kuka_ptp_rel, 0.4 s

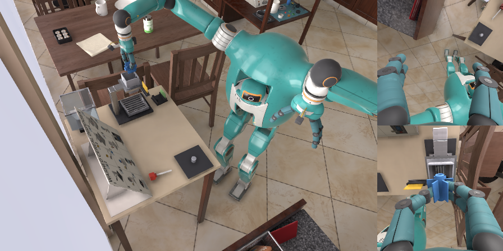R joints 117 104 -100 91 -71 94 -63, 402 -514 305, -1 1 -100, -30 -95 -1, 15, tips 0 -16 145, 12 16 146, -12 16 146. L joints 130 81 -77 94 -58 115 -38, 393 282 483, 0 0 -100, 6 -100 0, 126, tips 0 75 145, 12 -74 147, -12 -74 147. Torso joints 470. Base. Camera 1039 362 1167, -49 -39 -78, -66 75 4

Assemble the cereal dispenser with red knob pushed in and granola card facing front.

R: PTP_REL {A1 -1.93, A2 -1.14, A3 -0.53, A4 -1.33, A5 0.06, A6 -2.18, A7 -0.10}
R: GRIP(0.0)
L: PTP_REL {A1 -0.01, A2 -0.07, A3 -0.01, A4 -0.12, A5 -0.04, A6 0.01, A7 -0.06}
